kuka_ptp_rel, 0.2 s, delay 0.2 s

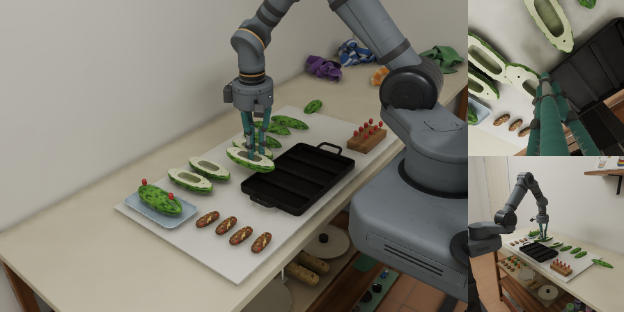R joints 41 -54 33 108 -12 45 0, 531 -24 92, 1 -1 -100, 4 -100 1, 19. Torso joints 807. Base. Camera -132 727 671, 61 -61 -51, -73 -68 -6

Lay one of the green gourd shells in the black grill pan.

PTP_REL {A1 1.30, A2 -4.78, A3 -3.23, A4 7.48, A5 1.39, A6 -4.99, A7 4.83}
GRIP(16.8)
